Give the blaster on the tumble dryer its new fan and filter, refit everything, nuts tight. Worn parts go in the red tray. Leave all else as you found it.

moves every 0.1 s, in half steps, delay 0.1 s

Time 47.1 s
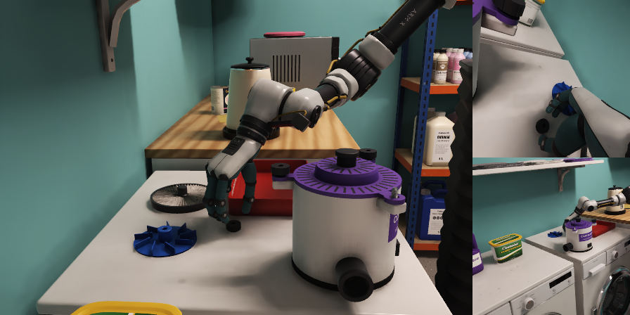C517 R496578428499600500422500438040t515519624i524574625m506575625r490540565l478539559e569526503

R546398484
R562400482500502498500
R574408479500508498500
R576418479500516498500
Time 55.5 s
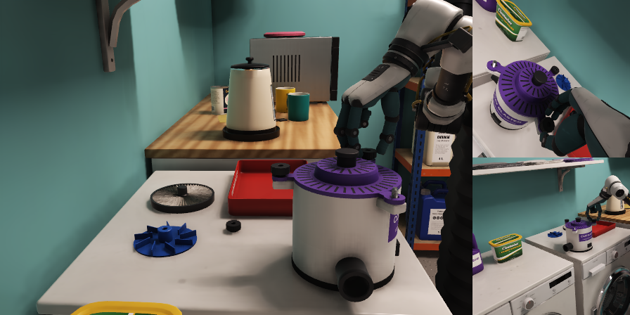C517 R552549415500600499400500495027t515525624i524567625m506567625r490540566l479539560e613545472

R504498500502540500500t500503500i500495500m500495500
Rt500504500m500500499
Rt500501500i500499500m500498499
Rt501510497i499494498m500493497r500500499l500500499
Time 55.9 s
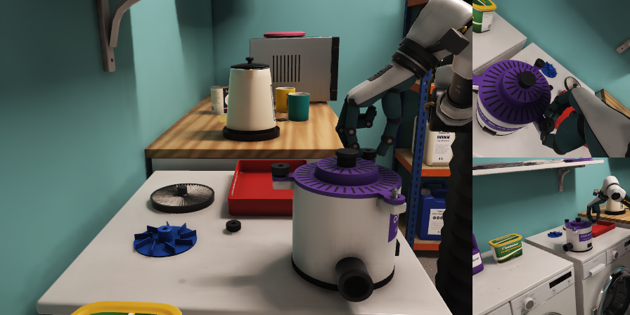C517 R552549415500600500401500513023t515527624i524564626m506566625r490540566l479539560e614544468

Rt502518495i498490497m500489496r500500497l501500497
R504496500500486500500t502520493i498488496m499487495
R504496500500464500500t502517495i498489497m499489496r500500497l501501497
R502496502500430500500t502515496i499490497r500500497
R502496502500402500500t501514496i499491497m500491497l500500498
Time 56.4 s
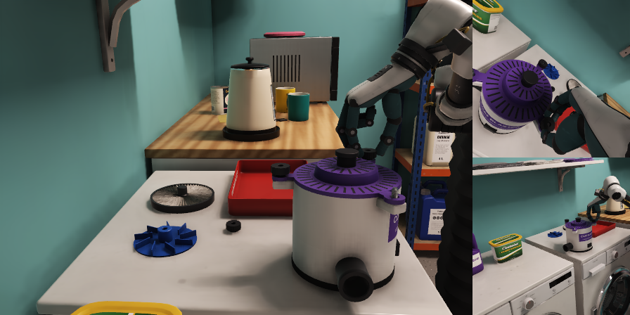C517 R552549415500600500400500498020t516529624i524564626m505564625r490540562l479540556e613545473

R502496500500388500500t500514496m500492497r500500497l500500498
R502496500500390502500t499513496i498492497m501493497l500500498
R502496500498396500500r500501497l500501498
R504496500498400500500i499493498m500494498l500501498
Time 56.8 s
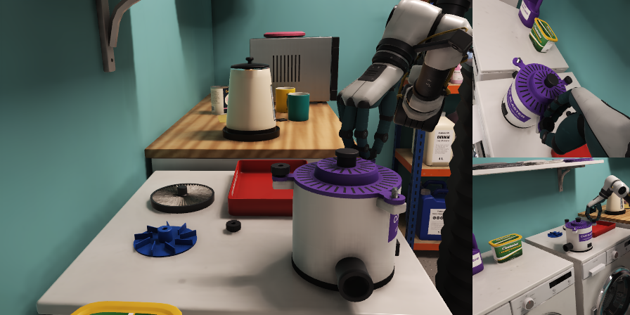C517 R552549415499600501425500434021t516528624i524563625m506564625r490540559l479540553e594543496

R504496500500402498500l500501498
R504496500500402498500t499513497r500501499
R504496498500400498500
R504496498498398498500
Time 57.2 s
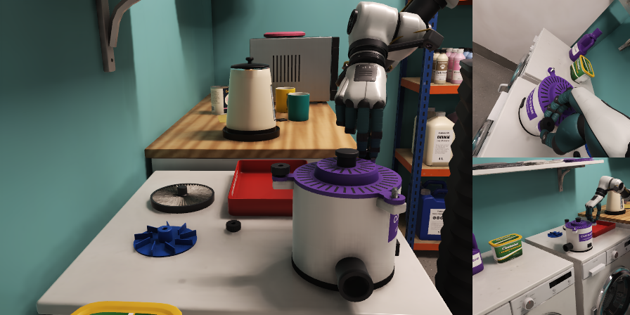C517 R552549415499600501481501402021t516528624i524564625m506564625r490541557l478541551e568522515

R502496498498400498500t499512497r499501499
R500496500500400498500
R500496498500396500500
R502496498500386500500
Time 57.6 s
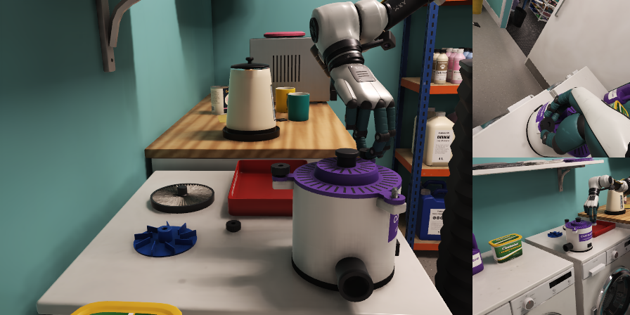C517 R552549416500600501546501411021t515528624i524563625m506564625r490542556l478541551e561515508

R502496498498394498500r500501500
R502496498500412498500
R502496498500438500500t500506498i499497499m500497499
R504496498500468502500t500501500i500501500m500501500r500499500
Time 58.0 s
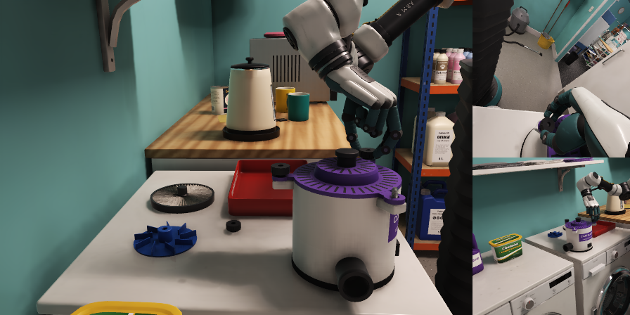C517 R552549415500600500590500457021t516528624i524563625m506564625r490543556l478541551e564521489

R502496500500502500500t499498500i500502500m500503500
R502496500502534500500t499497500i500504500m500505500
R502498500502566500500t499494500i500509500m500508500r500499502l500499501
R502498500502592502500t499494500r500500504l500499504
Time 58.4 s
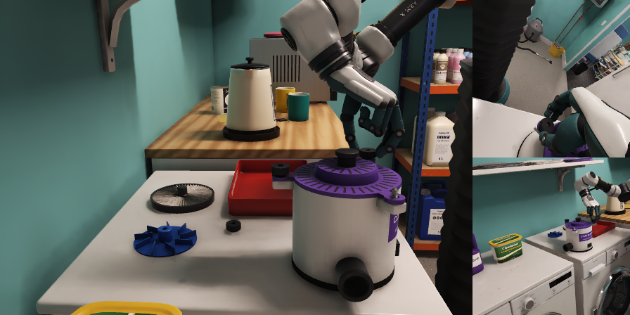C517 R552549415500600500588500452028t516524624i524566625m506568625r490542556l478541551e563520494

R502498502500606502500t499497500r500499503l500499503
R502496502498608502500r500499506l501499505
R504496500498604500500t500501500l501499504
R504496498498602500500r500500504l501499504
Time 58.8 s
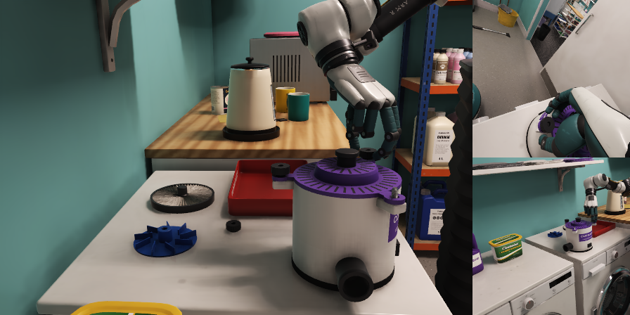C517 R552549416500600501539501408038t515520624i524573625m506573625r490540562l478539556e561514514

R504498496498602500500r500500502
R502498496498602502500r500500502
R500498496500600502500
R500498496500596502500
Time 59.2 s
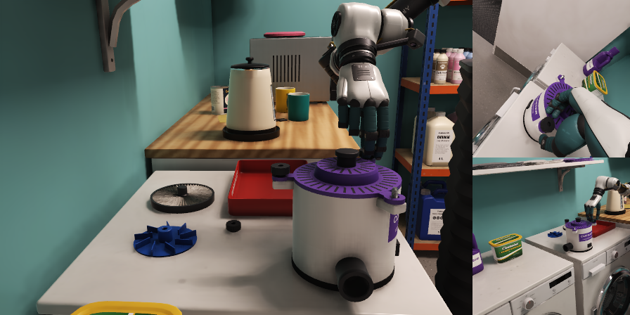C517 R552549416500600499473500404037t515521624i524573625m506573625r490540566l479539559e575529512

R502498496502596500500
R502500498502598500500
R504500500504600500500t500505500i500495500m500495500
R504500500504608500500
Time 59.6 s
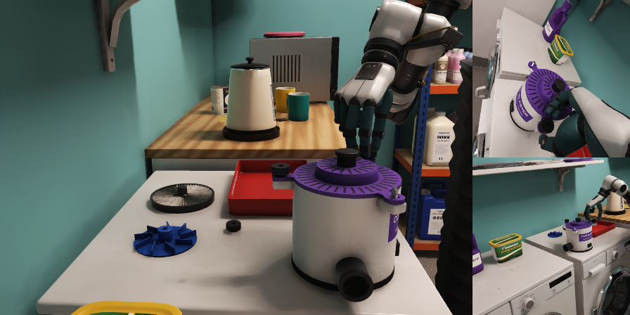C517 R552549415500600499421499438037t515521624i524573625m506573625r490540566l479539559e602545488

R504498500504612500500t500505500i500495500m500495500
R504498498502596500500t500504500i500495500m500495500
R504498498502574500500t500504500i500495500m500495500
R504498498502542500500t500504500i500495500m500495500
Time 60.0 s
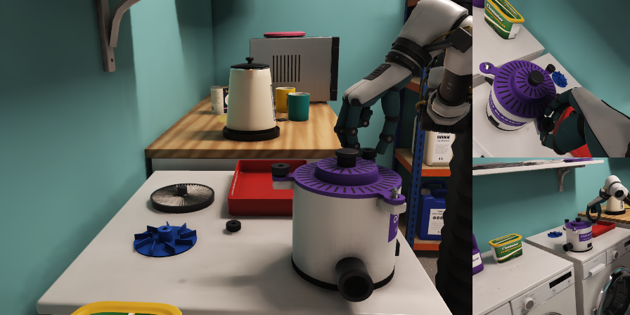C517 R552549415500600499400500500024t515527624i524566625m506566626r490540566l479539559e614544470

Rt500501500i500499500m500499500
R504498500t502506498i499498499m500496498r500500499
Rt502512497i499495498m500494497r500500497l500500498
Rt502515496i499493498m500492497l501500497
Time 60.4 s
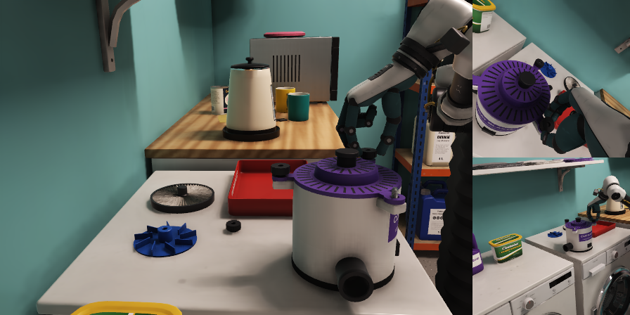C517 R552549415500600500401500513022t514528624i524565625m506565626r490540565l479539559e614544468

Rr500500497
Rm500492497r500500497l501501497
Rr500500497
R502498498r500500497l500500498
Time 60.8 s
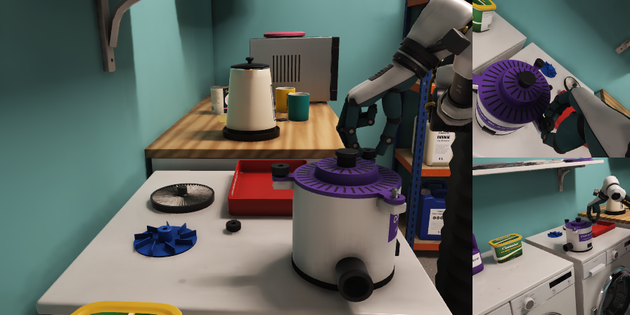C517 R552549415500600500401500513021t515529624i524564625m506565625r490540561l479539555e614544468

Rr500500497l500500498
hold
hold
R504498498500476500500t503514496r500501498l500501499
R504498498500450500500
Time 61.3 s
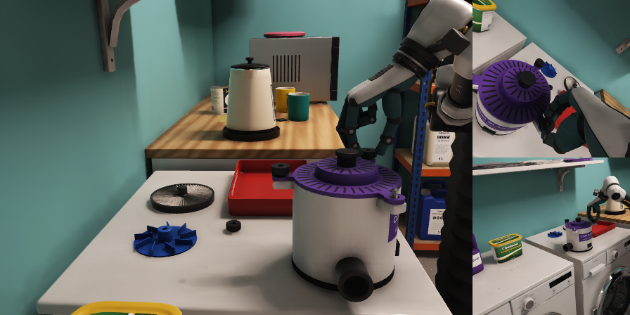C517 R552549415500600500400500509021t514529624i524564625m506565625r490540558l479540553e614544468

R502498500500416500500
R502498500500394500500i499493498r499501499l500501499
R502498498500388500500
R502498498500394500500
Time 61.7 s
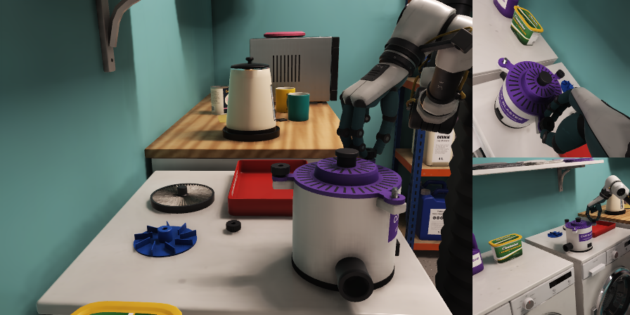C517 R552549416499600501414500449021t516529624i524564625m506564625r490542556l478541551e604546486

R502498496498400500500t500514496r500502499
R504498496498402498500
R504498498500402498500
R504498498500402498500
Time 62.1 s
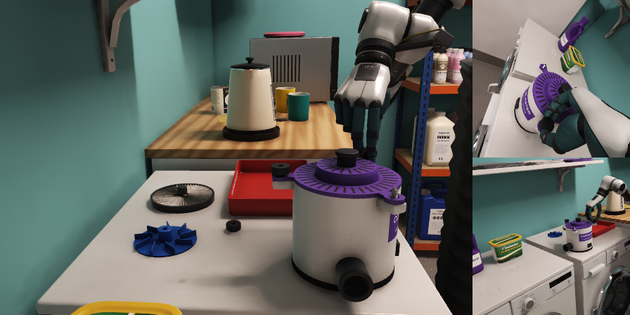C517 R552549415499600501463500407021t516528624i524564625m506564625r490543556l478541551e577532509

R504498498500398498500
R504498498500400498500
R502498498500400498500
R502498498500398498500
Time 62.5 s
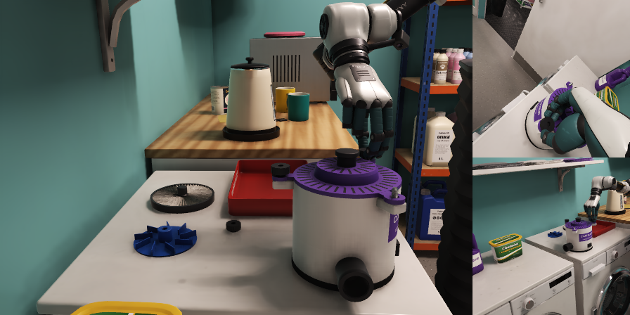C517 R552549415499600501529501404021t515528624i524564625m506564625r490543556l478541551e561514514

R504498498500392498500
R504498498498388498500
R504496496498400498500
R504496498500420498500t500511497i499495499m500495498
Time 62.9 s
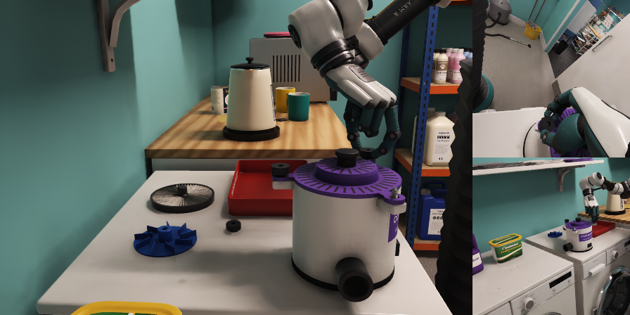C517 R552549415500600500584500445021t516528624i524564625m506564625r490543556l478541551e563520495

R504496498500452500500t500504499i500498499m500498499
Rt499499500i500501500m500501500
R504498500500516502500t499498500i500503500m500504500
R504498500502546502500t499496500i500505500m500506500
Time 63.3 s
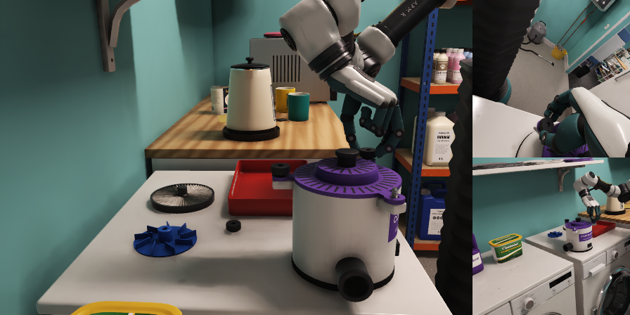C517 R552549415500600500592500461025t516525624i524565625m506565625r490543556l478541551e564521488

R502498500502578500500t499494500i500508500m500508500r500499502l500499503
R500498502500600500500t499494500r500498506
R500498502500608500500t500498500r500499504l501498504
R504496500498606502500r500497504l501499504
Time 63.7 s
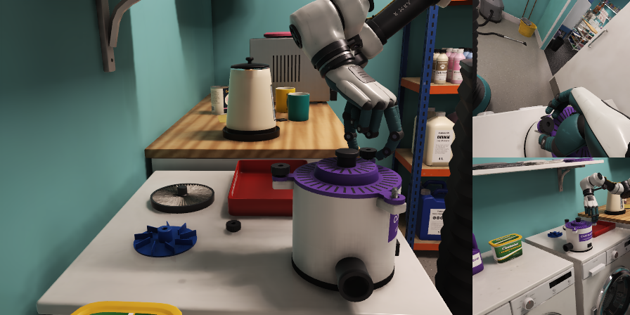C517 R552549415500600501555501417038t515519624i524573625m506573625r490542560l478540554e561516507

R506496499498602502500t500501500r500498504l501499504
R506496497498600502500l500500504
R504498496498602500500r500500502l500500502
R502498496498602500500r500500502l500500501
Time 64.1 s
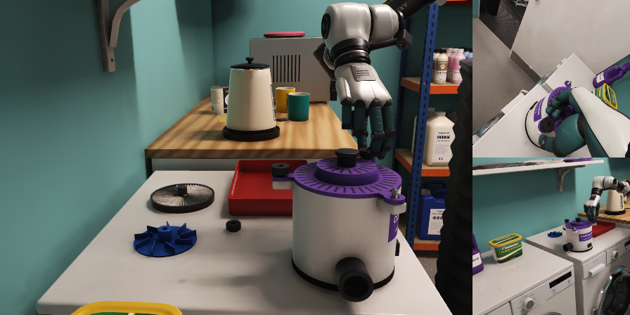C517 R552549415500600500492500400038t515520624i524573625m506573625r490540564l478539559e567520515

R500498498500598500500
R500498498502596500500r500501501
R502498498502598500500
R504500498502600500500t500501500m500499500
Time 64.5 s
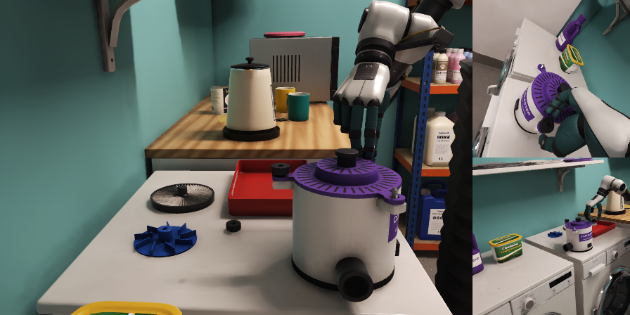C517 R552548415500600499434499425038t515520624i524573625m506573625r490540566l478539559e591541498

R504500498504606500500t500505500i499496500m500496500
R504500498504612500500t500505500m500496500
R504498498504604500500t500505500i500496500m500496500
R504498498502588500500t500504500i500496500m500496500
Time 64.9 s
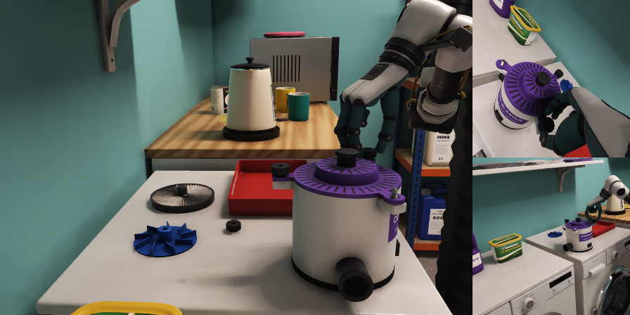C517 R552549415500600499401500486029t515525624i524569625m506569625r490540566l478539559e612545475

R504498498502560500500t500504500i500496500m500496500
R504498498502530500500t500504500i500496500m500496500
Rt500499500i500496500m499500500
Rt500501500i500501500m500499500
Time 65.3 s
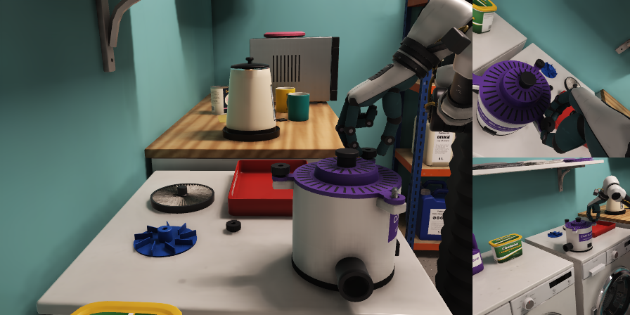C517 R552549415500600500401500513024t515527625i524565625m506567626r490540566l478539559e614544468

R504498500t501507499i500499500m500497499
R504498500500496500500t501510498i499497499m500495499r500500497l501500497
R502498500500476500500t501510497i499495498m500495498
R502498500500452500500m500494498r500500497
R502498502500418500500r500500497l501501498
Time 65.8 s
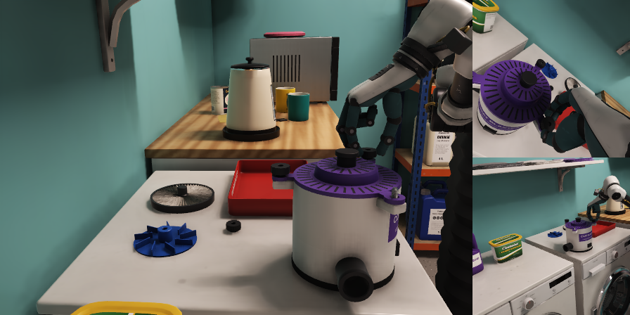C517 R552549415500600500400500504022t515529624i523565625m506566625r490540563l479539557e614545471

R502496500500394500500i500496499l501501498
R500496500500388500500r500500497l500500498
R500496500500392500500t499511497r500500497l500500498
R502496498498398500500t499513496i499495499m500495498l500500498
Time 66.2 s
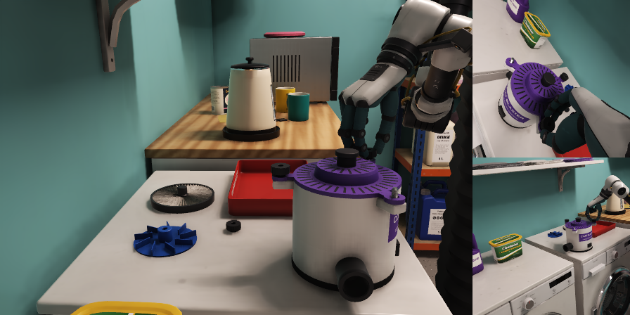C517 R552549415500600501419500442022t516528624i524564625m506565625r490540560l479540554e598544492

R504496498498402500500t499515496r500501498l500501498
R504496498500402498500r500501498
R502496498500400498500l500501499
R502496496500400498500i499494499m500494498r499501499l500501499
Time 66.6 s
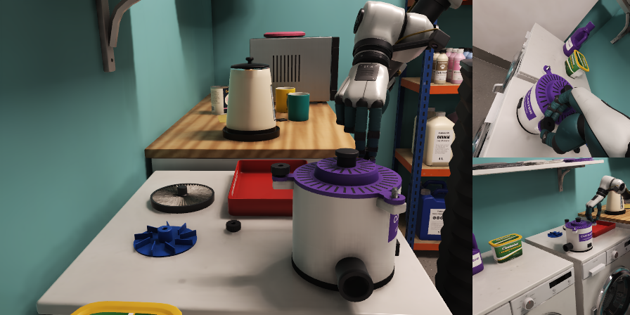C517 R552549416499600501472501404021t516529624i524565625m506566625r490541557l479541552e571525513

R502496496498398498500
R500496496500400498500
R500496496500398498500t499514496r500502499
R502498496500392498500
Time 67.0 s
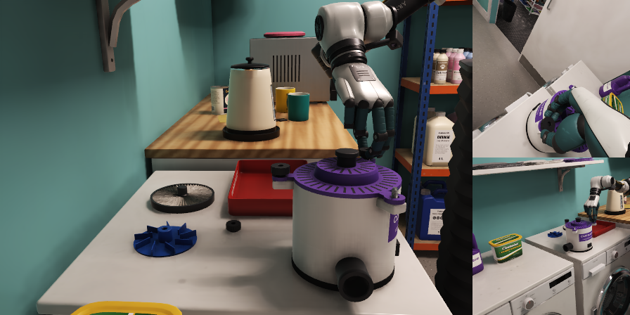C517 R552549416499600501537501407021t515529624i523564625m507565625r490542557l478542551e561515510

R502496496498388498500
R504496496498400498500
R504496496500418500500t499511497i500496498m499495498
R504496496500450500500t500504499i500498499m500498499
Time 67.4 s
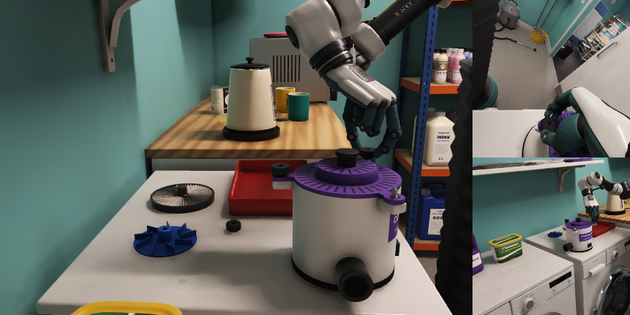C517 R552549416500600500587500450021t515528624i523564625m507565625r490543556l478542551e563521491

Rt500499500i500501500m500501500
R504496498502516500500t499498500i499503501m500504501
R504498498502546500500t498496499i500505500m500506500
R502498500502578500500t498494499i500508500m500507500r500500503l500499503
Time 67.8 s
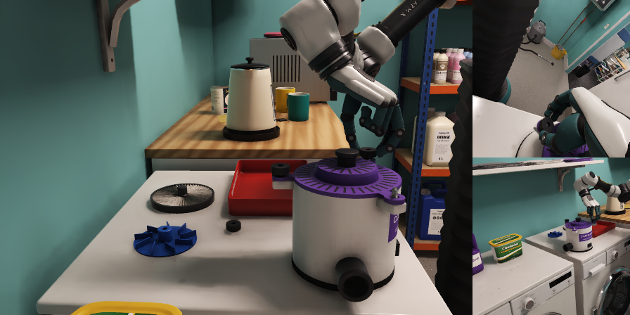C517 R552549415500600500590500457027t516525625i523566625m506567625r490543556l478542551e564521491

R502498502500598502500r500498506
R502498504500608502500t500497500r500499503l501497504
R504498502498606500500t500500501r500498505l501499504
R504496498498604500500r500499505l500499504
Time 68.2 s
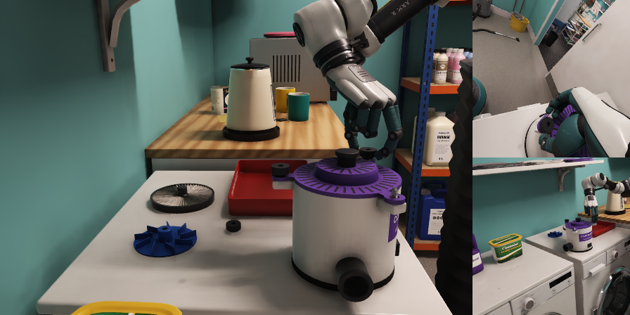C517 R552549415500600501548501412038t515520624i524573625m506573625r490542560l479539555e560514512

R504496496498602500500
R504498496500602502500l500500502
R502498496500600502500
R500498496500598502500
